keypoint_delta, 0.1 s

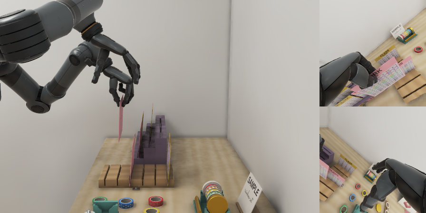R -131 127 1128, 0 100 0, 100 0 8, 96, tips 17 -13 122, 29 106 123, 6 107 125, -18 107 121. L -137 239 1368, 1 100 1, -100 1 0, 0, tips 17 -38 123, 24 -51 124, 6 -51 124, -14 -42 57. Camera 502, 0 18 98, 100 0 0

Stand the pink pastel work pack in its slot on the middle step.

R500500500 L530478535501501505510500504t502487496i499508497m500505497r500501500
